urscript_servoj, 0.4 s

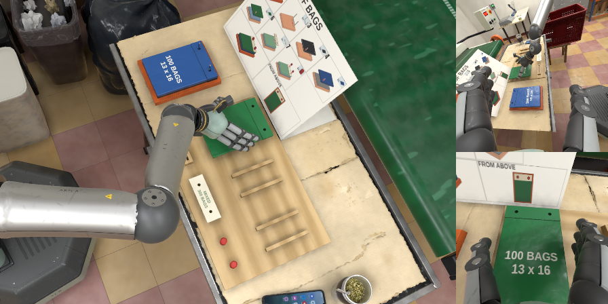R joints 88 40 -117 93 -32 -46 -140, 723 -254 841, 76 -15 -64, -8 -99 13, 126, tips 0 -80 142, 23 79 144, 0 79 144, -23 78 144. L joints 72 56 -52 94 -65 41 121, 566 139 1129, 2 -91 -41, -93 14 -35, 126, tips 0 76 145, 23 -74 147, 0 -74 147, -23 -74 147. Torso joints 703. Base. Camera 281 -616 2013, 29 24 -93, 82 -56 12
servoj([1.5302, 0.6966, -2.0355, 1.6234, -0.5597, -0.8111, -2.4376]) # right
rq_move(0) # right
set_thumb([0.000, -0.080, 0.142]) # right
set_index([0.023, 0.079, 0.144]) # right
set_middle([0.000, 0.079, 0.144]) # right
set_ring([-0.023, 0.078, 0.144]) # right
servoj([1.2610, 0.9751, -0.9102, 1.6468, -1.1404, 0.7108, 2.1140]) # left
rq_move(0) # left
set_thumb([0.000, 0.076, 0.145]) # left
set_index([0.023, -0.074, 0.147]) # left
set_middle([0.000, -0.074, 0.147]) # left
set_ring([-0.023, -0.074, 0.147]) # left
set_torso([0.703])
set_base([0.000, 0.000, 0.0000])

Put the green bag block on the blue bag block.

servoj([1.5035, 0.6768, -2.0673, 1.5909, -0.4927, -0.8165, -2.4702]) # right
set_ring([-0.023, 0.079, 0.144]) # right
servoj([1.2606, 0.9755, -0.9099, 1.6477, -1.1401, 0.7107, 2.1144]) # left
set_base([0.000, 0.000, 0.0001])
